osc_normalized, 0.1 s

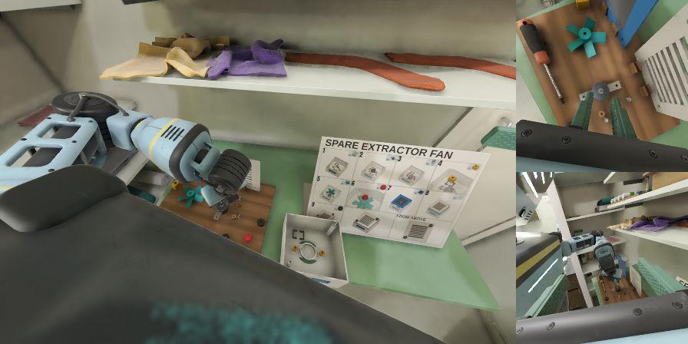R 295 -142 1306, 3 100 -7, 100 -2 5, 110. L 342 259 969, 17 38 -91, 89 -45 -2, 28. Base. Camera 114 32 1419, 61 27 -74, 41 -91 0

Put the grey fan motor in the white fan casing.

[0.000, 0.000, 0.000, 0.000, 0.000, 0.000, -1.00, 0.007, 0.011, -0.037, 0.001, 0.003, 0.011, 0.50, 0.000, 0.000, 0.000]
